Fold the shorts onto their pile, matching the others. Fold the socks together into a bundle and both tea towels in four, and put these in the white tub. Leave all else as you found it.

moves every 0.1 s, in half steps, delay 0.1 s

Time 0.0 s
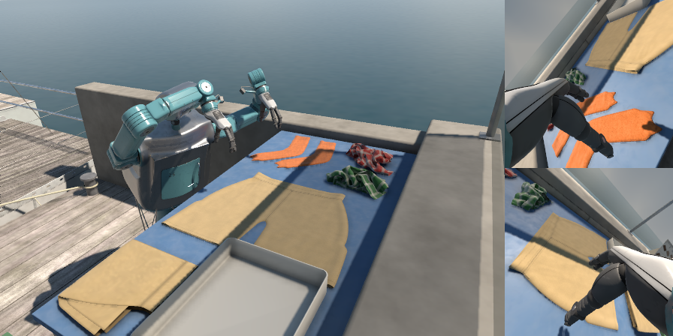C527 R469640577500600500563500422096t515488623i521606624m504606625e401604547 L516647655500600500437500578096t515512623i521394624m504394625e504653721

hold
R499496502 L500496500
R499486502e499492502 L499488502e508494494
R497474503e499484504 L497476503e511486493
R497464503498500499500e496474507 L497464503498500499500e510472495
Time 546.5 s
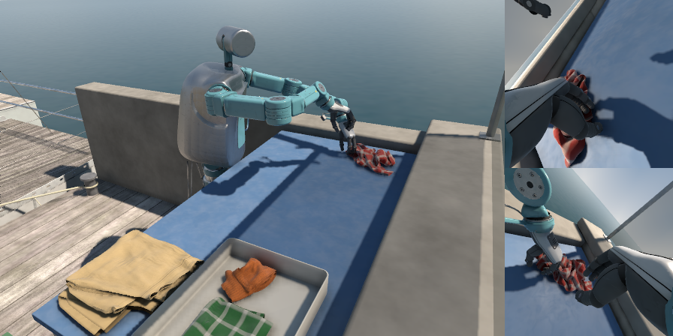C527 R596645625517598500597483515032t515523624i522570625m504570625e521602561 L610684652500600500460499592032t515477624i521430625m504430626e549624720

hold
hold
hold
L502502501492502498500
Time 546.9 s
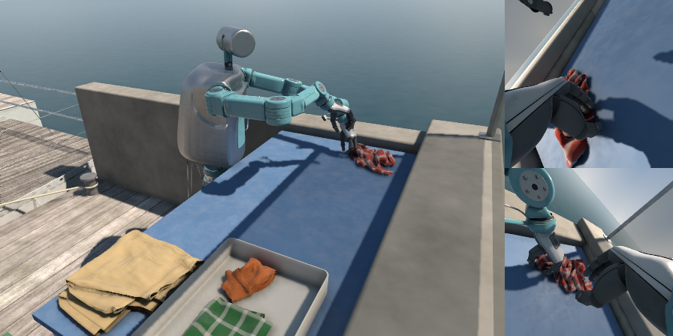C527 R596645625517598500597483515032t515523624i522570625m504570625e521602561 L610684652500600500460499591032t515477624i521430626m504430626e548624719

L501502502487504494500
L501504504485504493500
L501504504485504493500
L501504502485504495500
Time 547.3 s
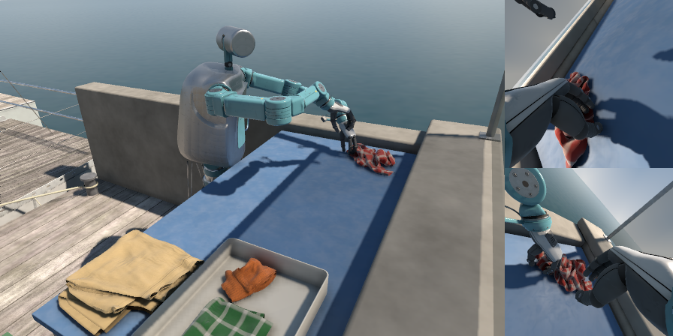C527 R596645625517598500597483515032t515523624i522570625m504570625e521602561 L611684652504599490462510592032t515477624i521430626m504430626e548627725

L501504504487504496500
L499502502491504495500
hold
L500500500500500500500
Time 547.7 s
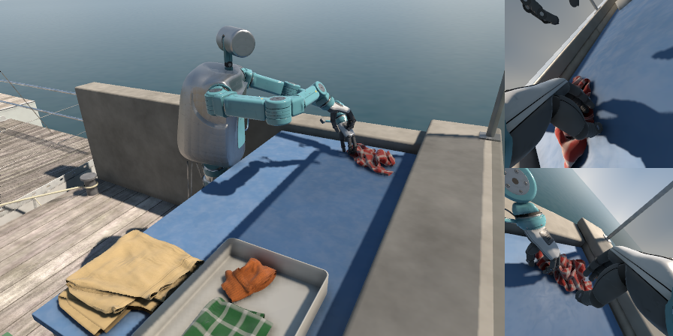C527 R596645625517598500597483515032t515523624i522570625m504570625e521602561 L611685653507598484465518592032t515477624i521430626m504430626e547630728

hold
Lt500498501i500503500m500503500
L502502501t500496500i500505500m500506500
Lt500495500i500506500
L502502501500502500500t499495500i500506500m500506500
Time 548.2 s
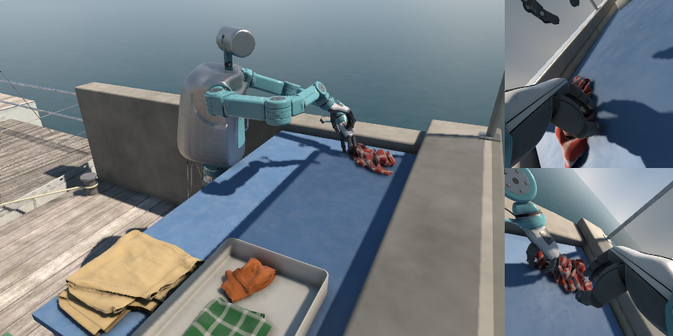C527 R596645625517598500597483515032t515523624i522570625m504570625e521602561 L611685653506599484465517592025t516474624i521434626m504434626e547630728

L503502503t499496500i500506500m500506500
Lt499496500i500506500m500506500
L503500503t500496500i500506500m500506500
L504500501500502500500t500496500i500506500m500506500
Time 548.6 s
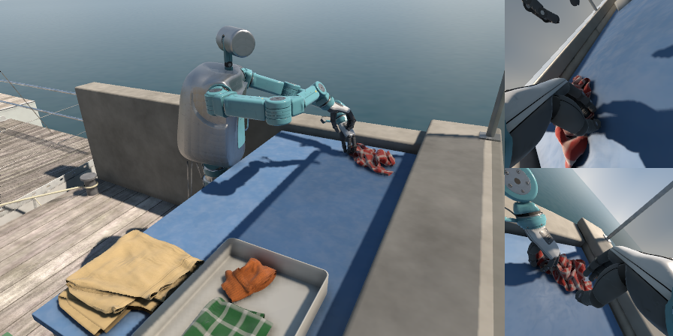C527 R596645625517598500597483515032t515523624i522570625m504570625e521602561 L611685653506599484466517592014t515470624i521440626m504441626e547630727

L504500501t500495500i500506500m500506500
Lt500495500i500506500m500506500
Lt500495500i500507499m500506499
Lt500495500i500507498m500506499
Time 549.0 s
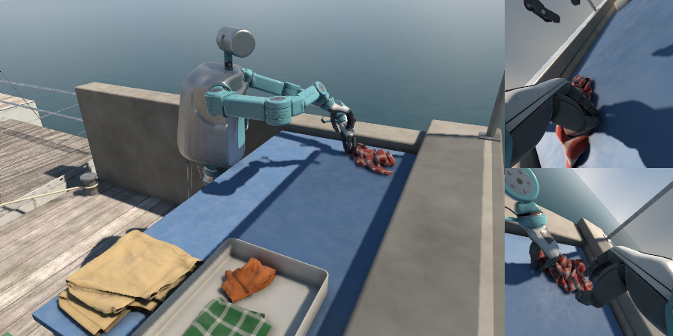C527 R596645625517598500597483515032t515523624i522570625m504570625e521602561 L612685654506599484467517593000t515463625i521448626m504449626e547630726

Lt500495500m500505500
Lt500494500
Lt500493499
Lt500492499m500502499
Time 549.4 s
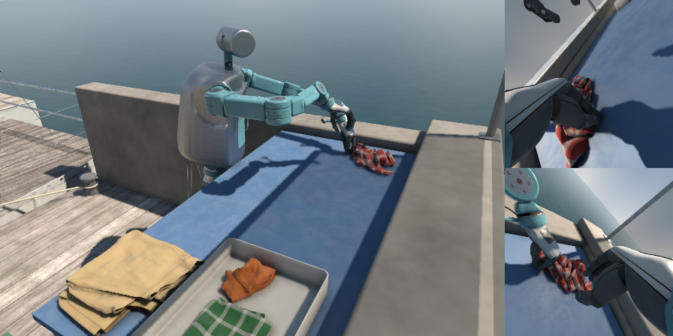C527 R596645625517598500597483515032t515523624i522570625m504570625e521602561 L612685654506599484467517593000t515461626i522451625m504451627e547630726

Lt500492499i500501500
Lt501483494i498508497m501507496
Lt503471486i497518492m501512493
Lt505462478i497525487m502515491
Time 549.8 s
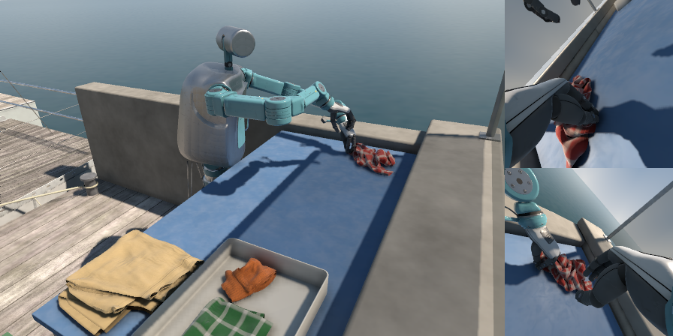C527 R596645625517598500597483515032t515523624i522570625m504570625e521602561 L612685654506599484467517593000t516459625i521451625m505451627e547630726

Lm500515491
Lt504463479
Lt505464480
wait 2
L498494499500498500500
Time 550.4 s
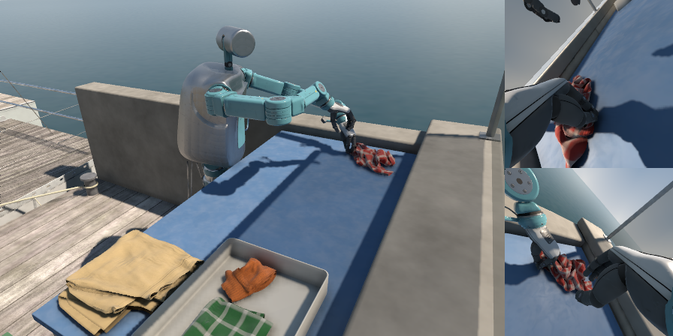C527 R596645625517598500597483515032t515523624i522570625m504570625e521602561 L612685654506599484466517593000t514457624i521452625m504453626e547630726

L498488499502498501500
L498478499504496501500
L498472499504494501500e507472511
L496470499504494501500e509470511
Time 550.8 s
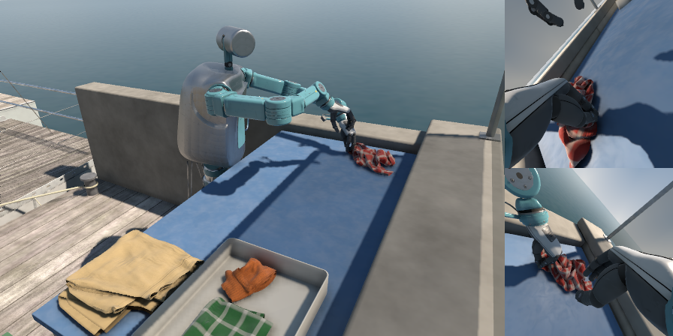C527 R596645625517598500597483515032t515523624i522570625m504570625e521602561 L612682654506599486464515592000t514457624i521452625m504453625e548628728

L497468497503494503500
L496470499505494504500
L498470499506496502500
L498474499504496501500
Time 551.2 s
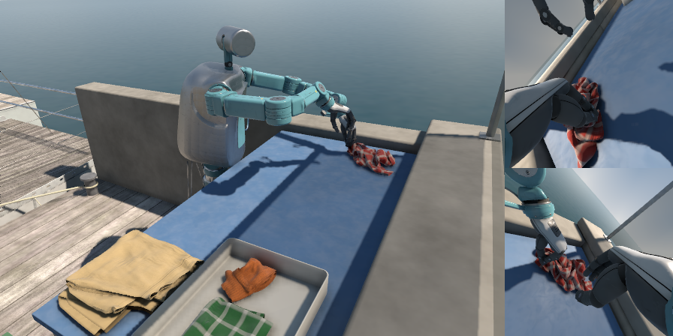C527 R596645625517598500597483515032t515523624i522570625m504570625e521602561 L611674653505599490460511591000t514457624i521451625m504453625e550621730

L498482499
hold
L499498498
hold
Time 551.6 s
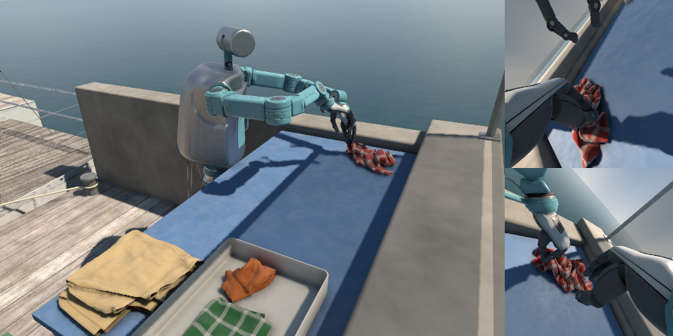C527 R596645625517598500597483515032t515523624i522570625m504570625e521602561 L611672653504599491459510590000t514457624i521451625m504453625e550620730

hold
R497500497 L500496500500498500500
R494498492501500498500 L500494500
R489498486 L500490500498498499500
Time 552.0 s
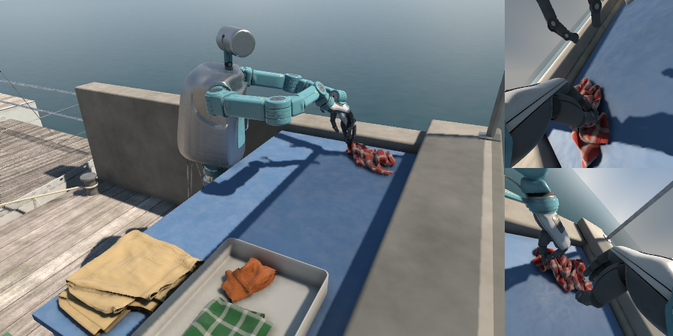C527 R595645625517598500597483515032t515523624i522570625m504570625e520602561 L611671653504599491458510590000t514457624i521451625m504453625e550620730

R486498483501500496500 L500488500498498499500
R484496478501498496500 L500484500498498499500
R478496475501498496500 L498480499499496498500
R476494470502500494500 L497476497497496497500
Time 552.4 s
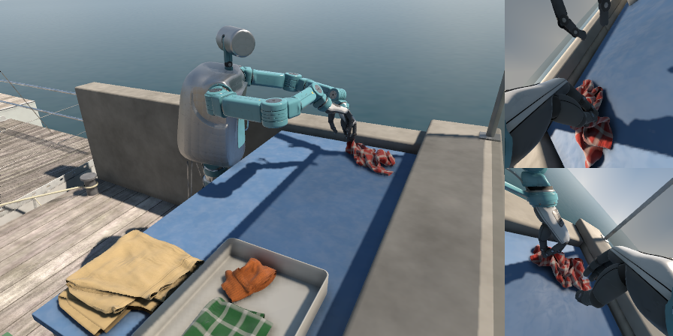C527 R592644621520598501597480515032t515523624i522570625m504570625e517602557 L611669653505599489457512589000t514457624i521451625m504453625e550618731

R472494467502500494500 L497472497496496499500
R470492466502498494500 L497470495496496499500
R470492468502498494500 L497470495496496499500
R472492469502500494500 L497470497496496499500
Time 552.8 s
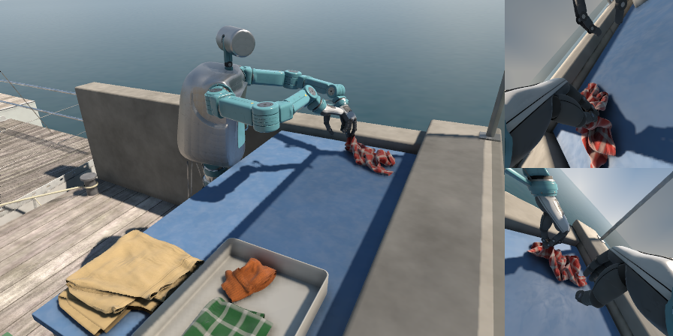C527 R586643614525597503596475516032t515523624i522570625m504570625e509603550 L610662652507599487454515587000t514457624i521451625m504453625e550616734

R472492469502500494500 L497470497497494497500
R470492468502498494500 L495468494497494497500e502476509
R469492470502498494500 L495466494496496499500e502476507
R471492471502500492500 L495466494496496499500
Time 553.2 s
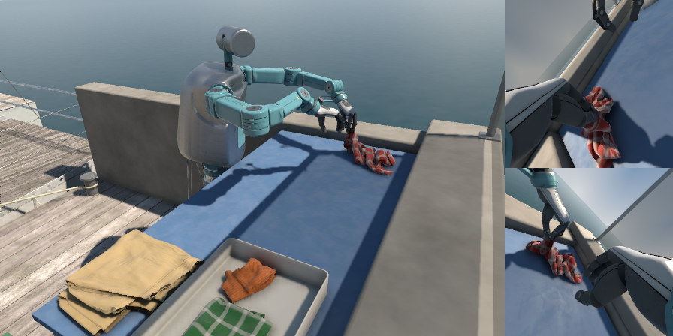C527 R580641606530595504594470516032t515523624i522570625m504570625e497604542 L609655651509598484451518585000t514457624i521451625m504453625e550611736

R473490471502498492500 L497468495496496499500
R471490472502498494500 L495466494497496497500
R471490472502498494500 L495464494495496496500
R471490472502498494500 L495464494493496496500
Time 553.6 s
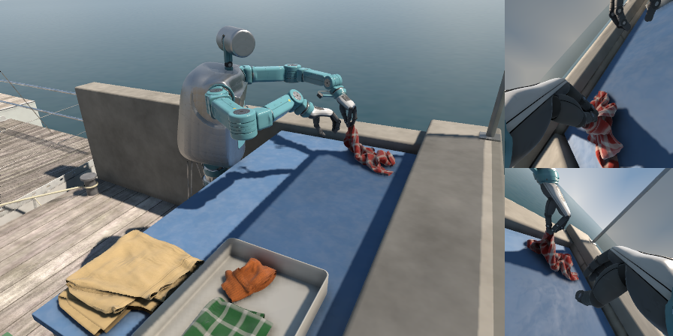C527 R574638600535594506592465517032t515523624i522570625m504570625e487605537 L608648649512598482448522583000t514457624i521451625m504454625e550607738

R470488474502498492500 L495464494493494496500
R470488474502498492500 L493464494493496496500
R470488474502498492500 L492462493493496496500
R470488476502498494500 L492460493493496496500e498476508
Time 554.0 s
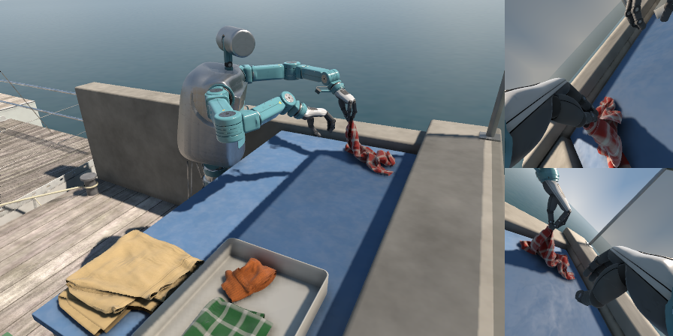C527 R568636595540591508590459517032t515523624i522570625m504570625e475606534 L607640648516596477446528580000t514457624i521451625m504454625e550604740

R470486476500496494500 L492460493493496494500
R469484478500496492500 L492462493493496494500
R469486478502498492500 L492462491493496496500
R469486478502498492500 L492460491493496496500
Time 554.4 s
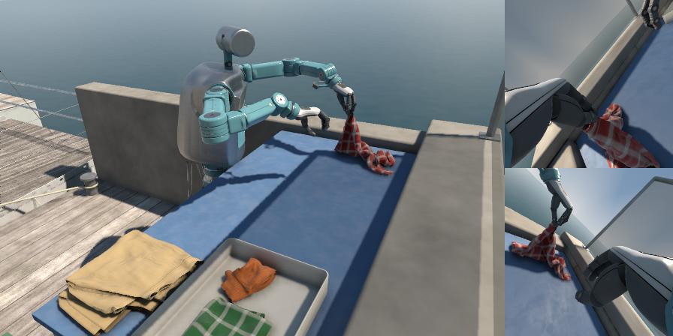C527 R562633591544589509587455519032t515523624i522570625m504570625e466606533 L606632647520594474445533577000t514457624i521451625m504454625e550601742

R467486478502498492500 L490458491493496496500
R466484480502498492500 L488456490493496496500
R468484480502498494500 L490456493493496494500
R468484480502496494500e445510509 L490456493493496494500
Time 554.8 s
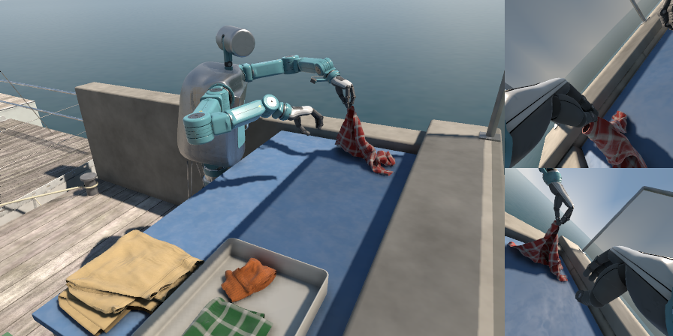C527 R555630586549586512584450519032t515523624i522570625m504570625e453606534 L604623644524592469444539573000t514457624i521451625m504454625e549598742

R468484482502496492500 L490458491493496496500
R471484485502498492500 L490460491495496496500e496476501
R475486486500498494500 L490464493495496496500
R481488488501498496500 L492470493495498496500
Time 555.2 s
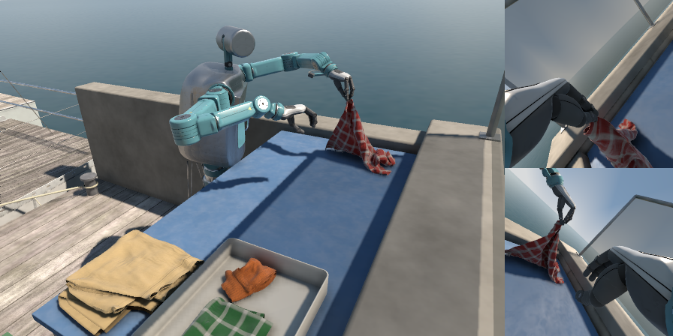C527 R548626582554583514581445521032t515523624i522570625m504570625e439608537 L602613642528590466443544570000t514457624i521451625m504454625e548593743

R484490489501498496500 L495476494497498497500
R490494493 L497482497
R491494495 L495488496498498499500
L497492497
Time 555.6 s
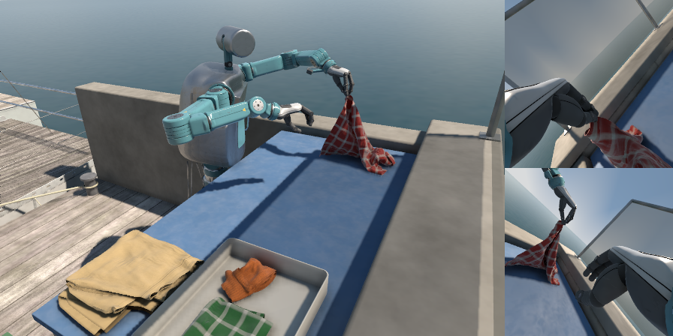C527 R546624580555582515579443521032t515523624i522570625m504570625e435608538 L601609641530589464443546568000t514457624i521451625m504454625e548591742

R499500498
hold
hold
hold
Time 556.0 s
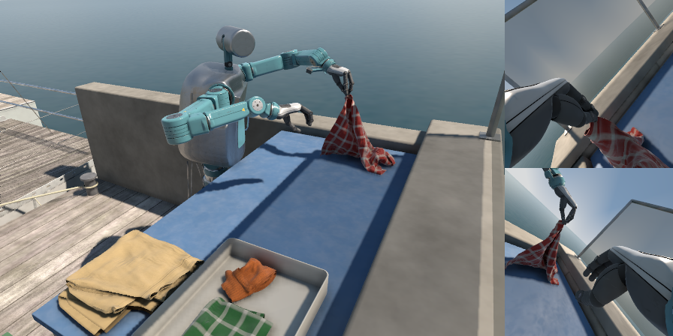C527 R546624580555582515579443521032t515523624i522570625m504570625e434607538 L601609641530588464443547568000t514457624i521451625m504454625e548591742

hold
hold
hold
hold
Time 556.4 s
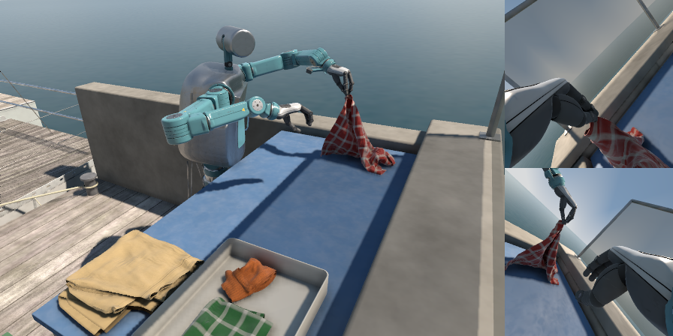C527 R546624580555582515579443521032t515523624i522570625m504570625e434607538 L601609641530588464443547568000t514457624i521451625m504454625e548591742

hold
hold
hold
R503502503t500498500i500502500m500502500
R509506505t500497500i500503500m500503500
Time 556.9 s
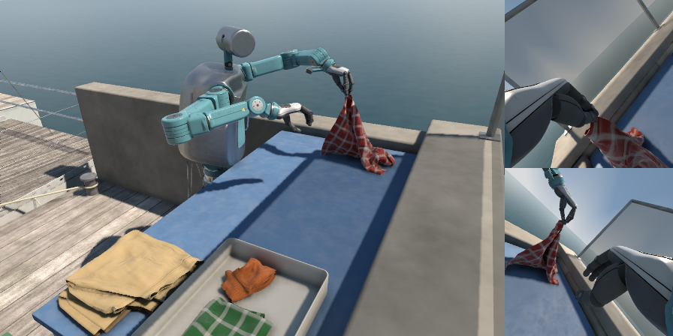C527 R546624580555582515579443521032t515523624i522570625m504570625e434607538 L601609641530588464443547568000t514457624i521451625m504454625e548591742

R517508505499502502500
R523510507498502506500
R527514506498502508500
R533518508500504508500
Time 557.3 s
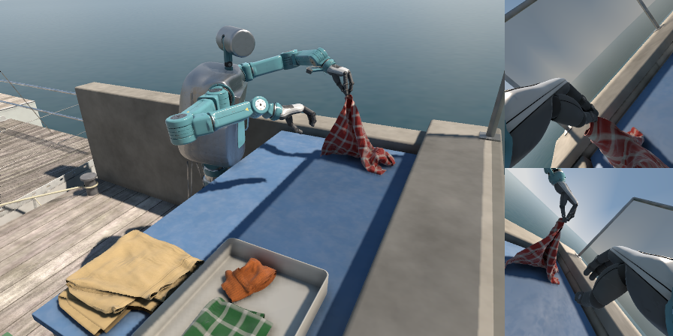C527 R549626582553584513581445521037t515521624i522573625m504573625e442607536 L601609641530588464443547568000t514457624i521451625m504454625e548591742

R538520511500504508500
R540522514497504510500
R539524516497504510500
R539524516497504510500
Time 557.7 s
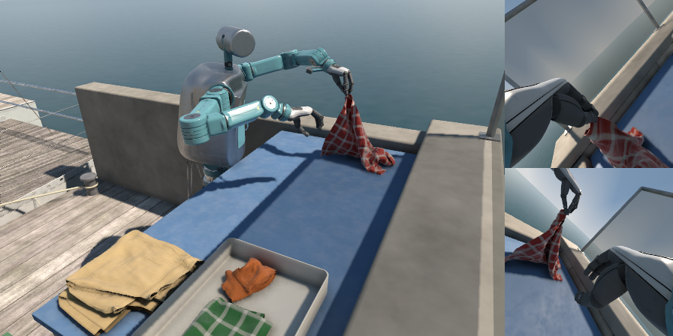C527 R557631584547587511585451519037t515521624i522573625m504573625e455606534 L601609641530588464443547568000t514457624i521451625m504454625e548591742

R536524519497504510500
R533522522497506510500
R528522525497506510500
R525524526499504510500
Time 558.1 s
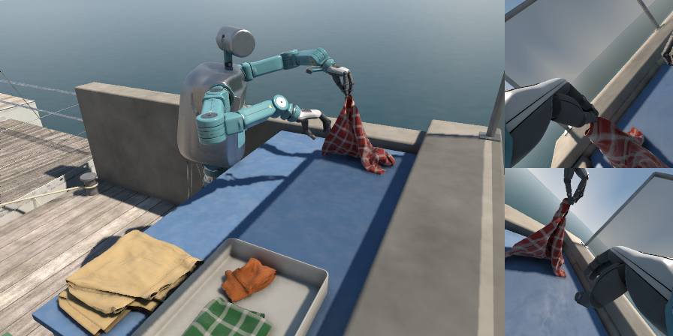C527 R564635588542590508589457517037t515521624i522573625m504573625e465606533 L601609641530588464443547568000t514457624i521451625m504454625e548591742

R522524530499506510500
R519524533500510508500
R517522534500514508500
R514522536500514508500e562496516
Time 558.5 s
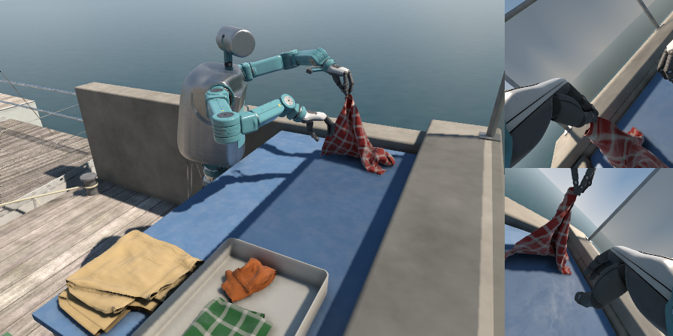C527 R569641595535593505593464512037t515521624i522573625m504573625e481607536 L601609641530588464443547568000t514457624i521451625m504454625e548591742

R513522539500514508500e563494519
R513522541500514508500
R511524541502512509500
R510524543502512509500
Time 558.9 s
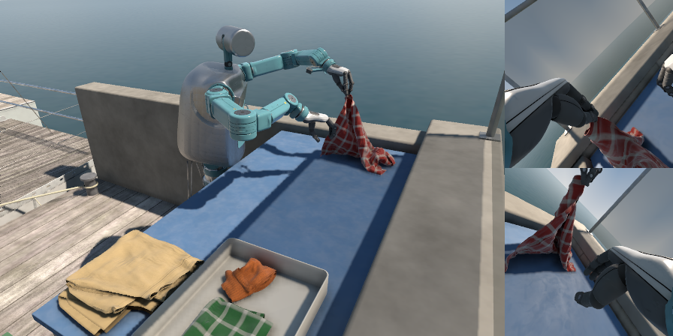C527 R571646603529596502596471502037t515521624i522573625m504573625e494606540 L601609641530588464443547568000t514457624i521451625m504454625e548591742

R508522542500514508500 L500500500
R508522544500514508500
R508524542500512508500
R508524542500514508500e558502543
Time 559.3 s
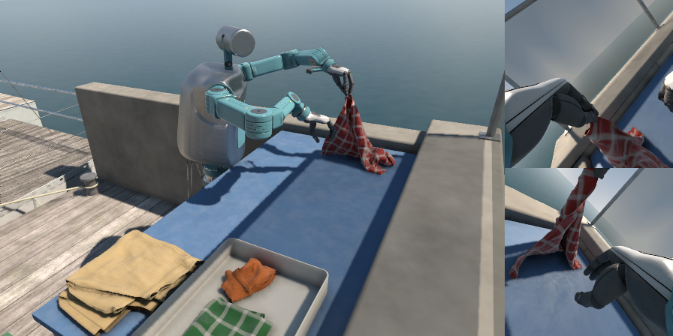C527 R573651612523597500597477492037t515521624i522573625m504573625e507608548 L601609641530588464443547568000t514457624i521451625m504454625e548591742

R506524542502514509500
R506524542502512509500
R507526540500512508500
R507528538500514508500
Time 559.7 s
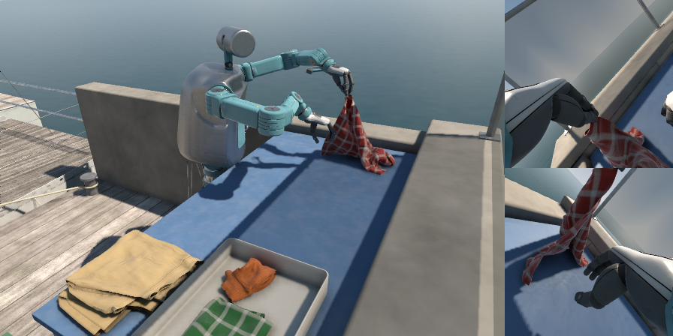C527 R574656620518598498597482484037t515521624i522573625m504573625e515609555 L601609641530588464443547568000t514457624i521451625m504454625e548591742

R506530537502514509500
R504528537502512509500
R502530536503512509500
R501530538504514507500e527512543
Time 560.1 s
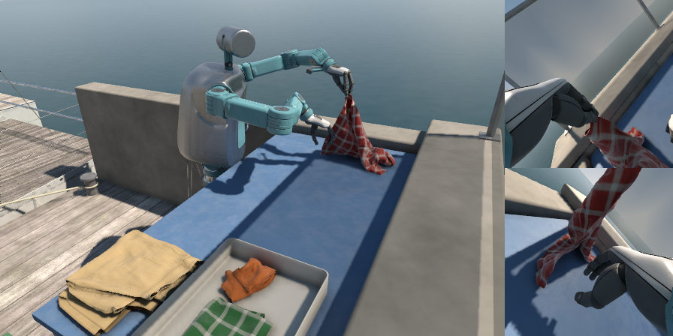C527 R575663629510599498596490473037t515521624i522573625m504573625e525613567 L601609641530588464443547568000t514457624i521451625m504454625e548591742

R502532536502514507500
R504532535502512507500
R505536531503512509500
R508534528504512507500
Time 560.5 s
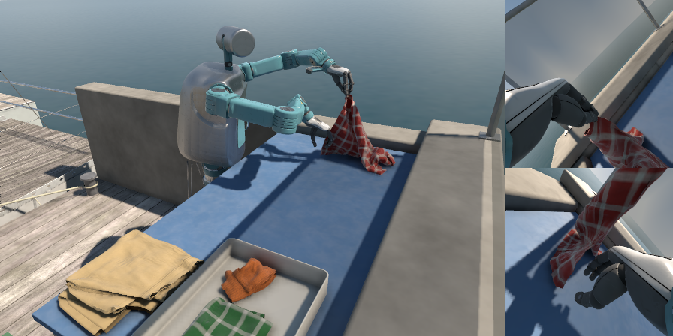C527 R575669635505600499593495465037t515521624i522573625m504573625e529616574 L601609641530588464443547568000t514457624i521451625m504454625e548591742

R510532524503508505500
R509530517501506502500
R509526513
R507520511
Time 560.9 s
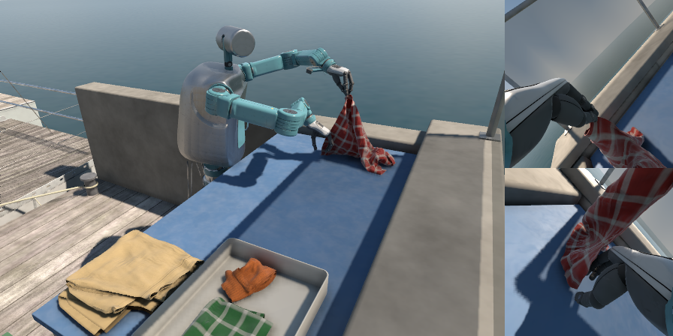C527 R577676641500600500591500458037t515521624i522573625m504573625e531621582 L601609641530588464443547568000t514457624i521451625m504454625e548591742

R504516507
R503512505
R501506502500502500500
hold
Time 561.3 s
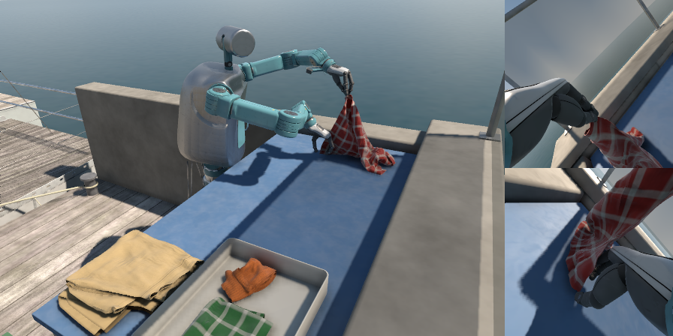C527 R578679642500600501591500458037t515521624i522573625m504573625e531622583 L601609641530588464443547568000t514457624i521451625m504454625e548591742

R500500500
hold
Rt500503500i500498500m500498500
R501502502t500505500i500496500m500496500
R503504505m500496500
R503504505t500504500i500496500m500496500
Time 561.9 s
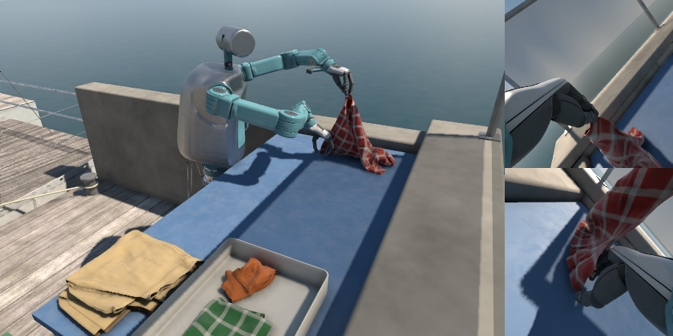C527 R578680643500600500590500457033t515523624i522571625m504571625e532623584 L601609641530588464443547568000t514457624i521451625m504454625e548591742

R503502505t500503500i500496500m500496500
Rt500503500m500496500
Rt500503500i500496500m500496500
Rt500503500i500496500m500496500
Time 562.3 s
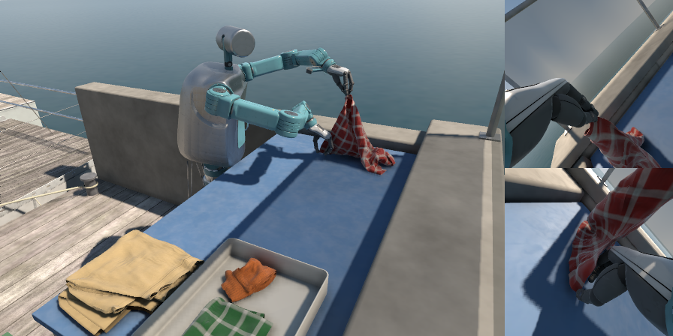C527 R579680643500600500590500457023t515527624i522566625m504566625e532623585 L601609641530588464443547568000t514457624i521451625m504454625e548591742

Rt500503500i500496500m500496500
Rt500503500i500496500m500495500
Rt500503500i500496500m500495500
Rt500504500i500496500m500495500
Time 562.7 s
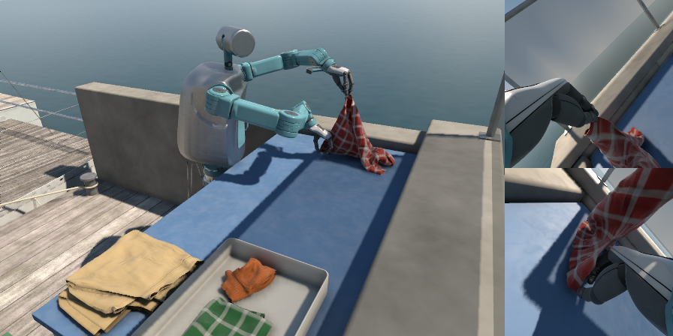C527 R578680643500600500590500457015t515531624i522561625m504560625e532623585 L601609641530588464443547568000t514457624i521451625m504454625e548591742

Ri500496500m500495500
Rt500504500i500496500m500495500
Rt500504500i500496500m500495500
Rt500504500i500495500m500495500
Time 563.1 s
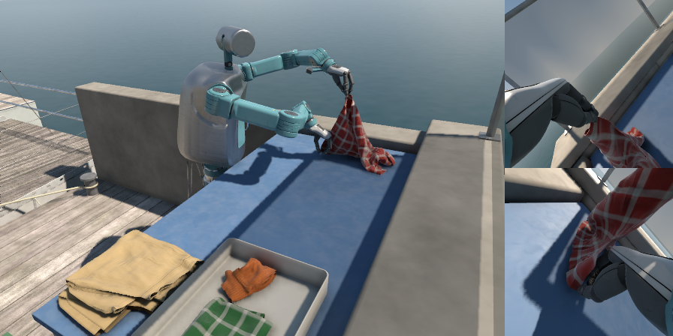C527 R578680643500600500590500457007t515534624i522557625m504555625e532623585 L601609641530588464443547568000t514457624i521451625m504454625e548591742

Rt500504500i500495500m500495500
Rt500504500i500495500m500495500
Rt500504500i500495499m500496500
Rt500504500i499495499
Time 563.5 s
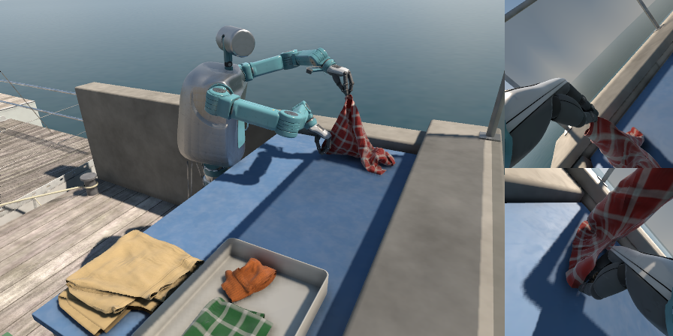C527 R578680643500600500590500457000t515539624i522551626m504548626e532623585 L601609641530588464443547568000t514457624i521451625m504454625e548591742

Rt500505500
Rt500506500
Rt500507499i500497499
Rm500498499
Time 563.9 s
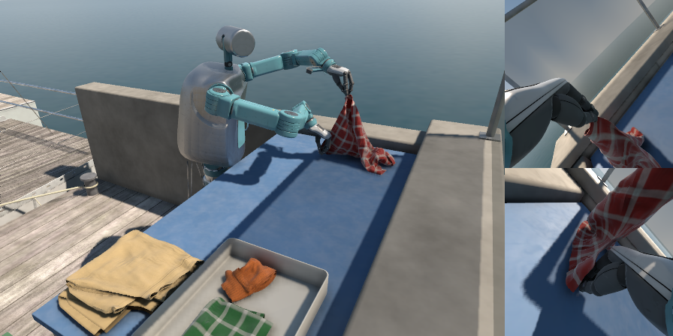C527 R578680643500600500590500457000t515540626i521550626m504548626e532623585 L601609641530588464443547568000t514457624i521451625m504454625e548591742

Rt502519492i498488495m501493496
Rt504531484i497479490m501489493
Rt501501499i500500499m500503499
Ri501500500
Rt501505498i500497499m499501500
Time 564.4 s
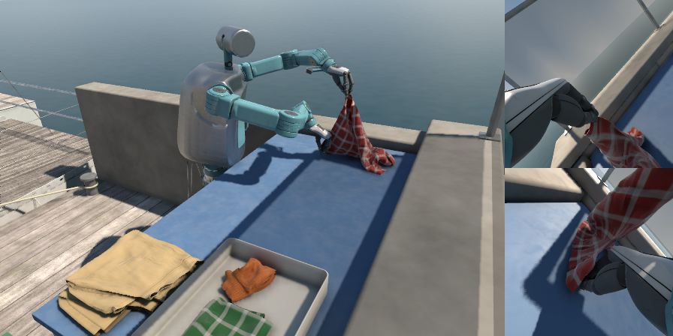C527 R578680643500600500590500457000t515543625i521551626m505549625e532623585 L601609641530588464443547568000t514457624i521451625m504454625e548591742

Rt501513494i499491496m500497498
Rt500506498i500495498m500499500
Rt500501499i500498499m500501500
Rt500502499m499500500
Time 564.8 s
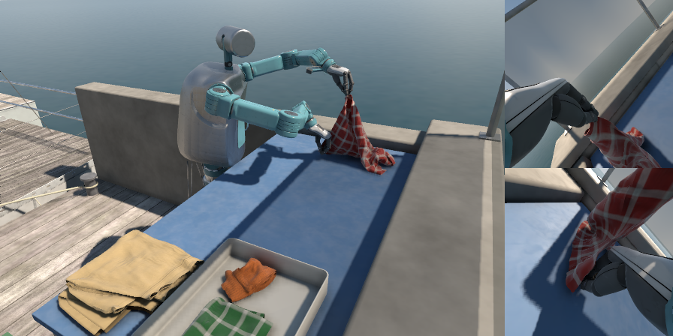C527 R578680643500600500590500457000t514544624i522551626m504549625e532623585 L601609641530588464443547568000t514457624i521451625m504454625e548591742

Rm500499500
Rm500499500
R499500498502498499500t500497500i500502500m500504500
R495500494505498497500t500486501i501513501m500513501
R495500490510498495500t500476501i502524502m499522501e491498474
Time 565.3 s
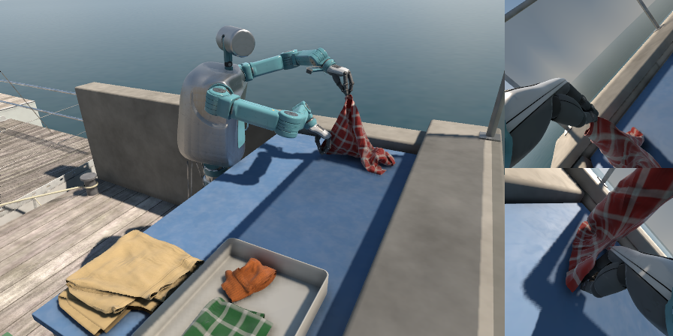C527 R578680643501600502591500458000t514539624i522555626m504554625e531623583 L601609641530588464443547568000t514457624i521451625m504454625e548591742

R493500488512498493500t500478500i500522500m501515499
R490498484517498493500i499512499m501514500
R487498481521498492500m501507500
R485498479524498488500t501498500i499501499
